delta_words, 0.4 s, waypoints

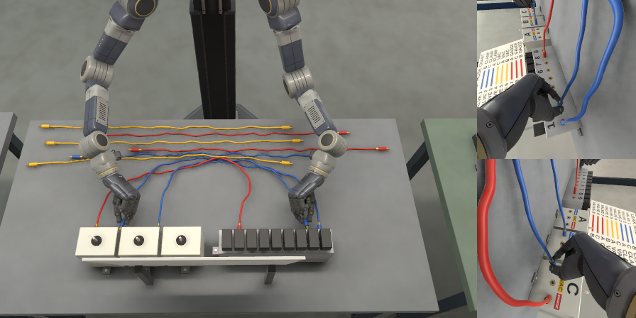R -340 1153 415, -17 58 -80, 97 -4 -23, 1, tips 14 35 125, 17 58 127, 7 44 67, -10 42 59, -21 40 53. L 201 1149 417, 17 57 -80, 97 4 23, 2, tips 14 -35 125, 16 -58 126, 7 -44 67, -10 -41 60, -22 -40 54. Base. Camera 1202, 0 88 47, 100 0 0

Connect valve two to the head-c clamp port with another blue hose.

R near 3 tipaway 0 close 1t501507498i500494498m500500500l500500501 L left 1 down 3 near 3 tipaway 1 close 2t501494499i501505498m500501501r500500500l501500501
